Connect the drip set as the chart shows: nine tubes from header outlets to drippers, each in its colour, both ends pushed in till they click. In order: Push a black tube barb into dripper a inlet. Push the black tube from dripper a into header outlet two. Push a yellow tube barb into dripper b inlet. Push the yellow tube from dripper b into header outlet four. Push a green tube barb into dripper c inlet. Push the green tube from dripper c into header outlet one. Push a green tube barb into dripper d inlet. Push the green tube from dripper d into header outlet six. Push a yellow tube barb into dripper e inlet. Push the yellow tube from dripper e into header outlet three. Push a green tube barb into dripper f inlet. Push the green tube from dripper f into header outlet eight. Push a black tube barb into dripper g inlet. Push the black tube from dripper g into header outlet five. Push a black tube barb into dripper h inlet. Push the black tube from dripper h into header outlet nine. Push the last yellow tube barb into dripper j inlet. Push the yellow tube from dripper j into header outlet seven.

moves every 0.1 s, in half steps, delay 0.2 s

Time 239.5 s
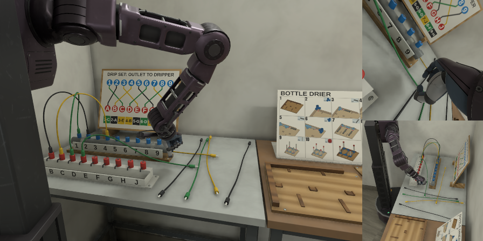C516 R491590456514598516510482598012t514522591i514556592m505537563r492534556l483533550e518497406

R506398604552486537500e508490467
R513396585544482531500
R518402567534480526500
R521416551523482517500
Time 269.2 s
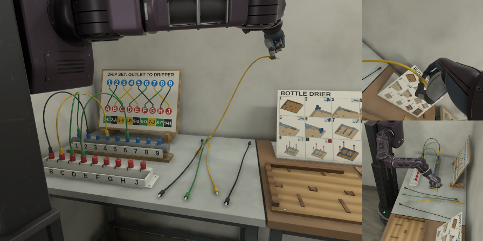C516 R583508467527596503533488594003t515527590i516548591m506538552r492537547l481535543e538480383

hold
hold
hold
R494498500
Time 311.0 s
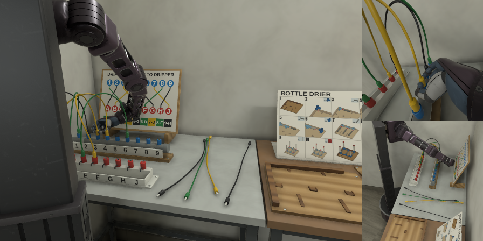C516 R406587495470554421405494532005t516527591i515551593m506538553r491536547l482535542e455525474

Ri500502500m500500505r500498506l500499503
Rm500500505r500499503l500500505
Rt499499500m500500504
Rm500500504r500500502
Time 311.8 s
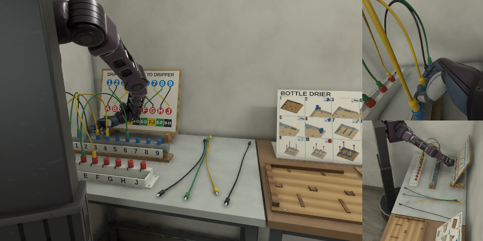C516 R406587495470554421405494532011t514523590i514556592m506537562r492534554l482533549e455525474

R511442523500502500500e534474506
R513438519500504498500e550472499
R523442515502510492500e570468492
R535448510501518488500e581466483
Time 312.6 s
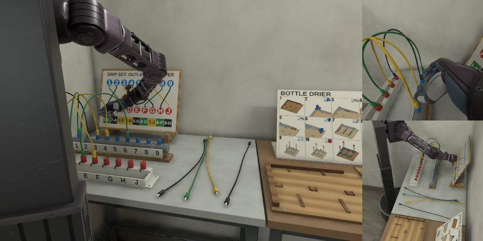C516 R419568502463560429414506551012t514522590i514556592m506537562r492534555l482533550e479512471

R559482508505534478500e566458462
R561482508505534478500
R561482508503534478500
R559482508503534478500
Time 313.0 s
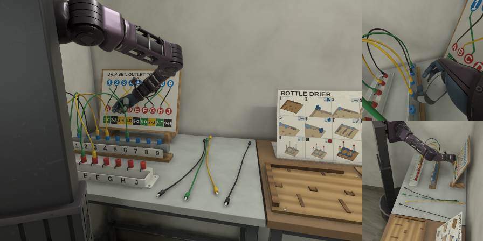C516 R430565505457568440428516568012t514522590i514556592m506537563r492534555l482533550e493504463

R556484505505532478500
R554486503505532478500
R554492497505532478500
R551498489505532476500
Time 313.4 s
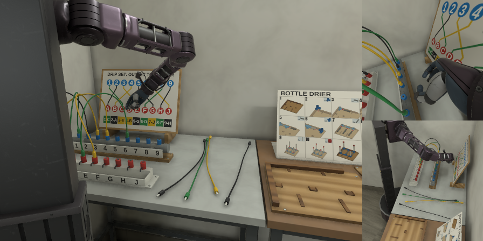C516 R443562507456576452450523583012t514522590i514556592m506537563r492534555l482533550e502496455

R549504483504530474500
R547508479504530474500
R545510477506530474500
R545512475506530474500
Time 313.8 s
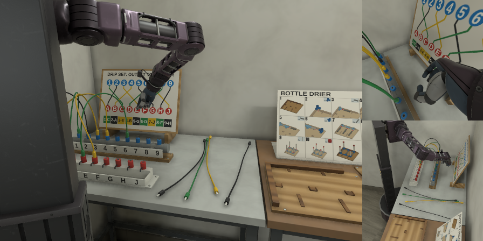C516 R454563504461585465474527593012t514522590i514556592m506537563r492534555l482533550e508491446

R547510477506530474500
R547510477504530474500
R545512479506530474500
R545512479506532474500
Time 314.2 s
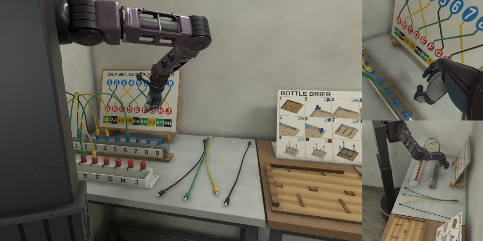C516 R464566500471593476500525597012t514522590i514556592m506537563r492534555l482533550e512488439

R547510479506532474500
R545510479506530474500
R545512479506530474500
R545512479506530474500
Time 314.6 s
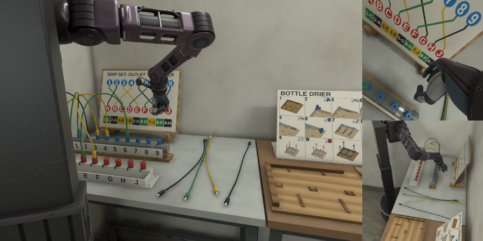C516 R476569495486598486528517594012t514522590i514556592m506537563r492534555l482533550e513487435

R545512479504530474500
R541510481504528474500
R525508488503518484500
hold
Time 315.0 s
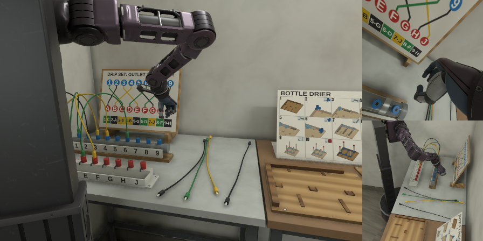C516 R485571492500600491548508588012t514522590i514556592m506537563r492534555l482533550e513487435

R500500498500502498500
hold
hold
hold
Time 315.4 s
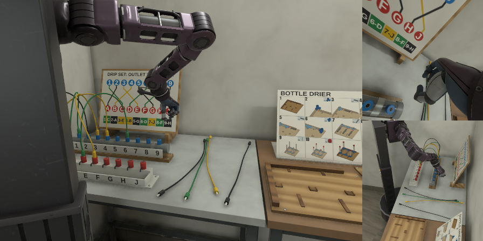C516 R486571491503600491551506586012t514522590i514556592m506537563r492534555l482533550e513488436

hold
R498500502
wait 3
R496496500
R496484500e500486500
R498468500e500468500
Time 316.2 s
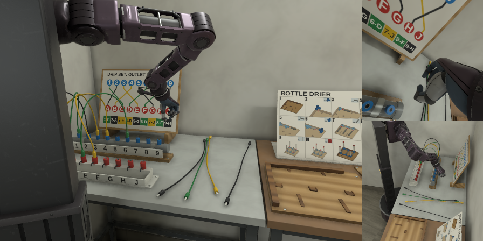C516 R486571491503600491551506586012t514522590i514556592m506537563r492534555l482533550e513488436

R498454498e502456498
R498448498e502454494
R498452498e502456496
R498456500e502458498
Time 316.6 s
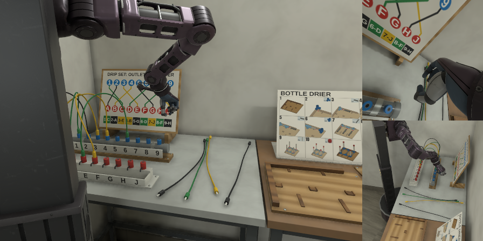C516 R486564491503600491551506586012t514522590i514556592m506537563r492534555l482533550e513480435

R498458500e500460498
R498460500e500460498
R498460498e500460500
R498462498e500460500
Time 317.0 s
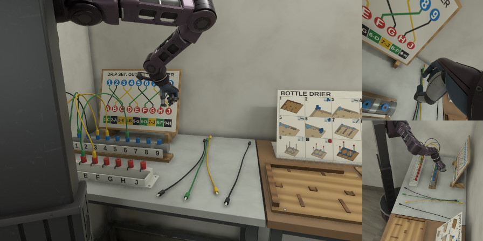C516 R486554492503600491551506586012t514522590i514556592m506537563r492534555l482533550e513471435

R498462500e500460500
R498470500e498464504
Re498476506
hold
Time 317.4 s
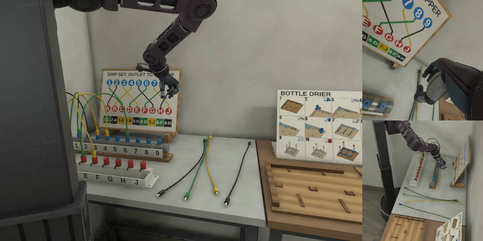C516 R486546491503600491551506586012t514522590i514556592m506537563r492534555l482533550e513463435

hold
hold
hold
hold
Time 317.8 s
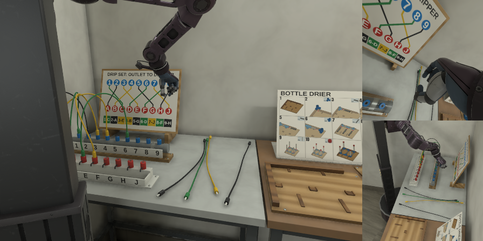C516 R486546491503600491551506586012t514522590i514556592m506537563r492534555l482533550e513462436

B499500494
B497499482
R498498498 B494499467
B491499454
B489498443
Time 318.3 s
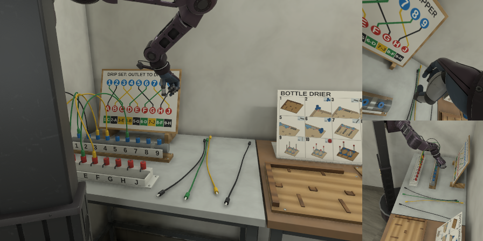C516 R490546489503600491554506584012t514522590i514556592m506537563r492534555l482533550e516462430

B487498433
B486498427
B485498423
B486498423
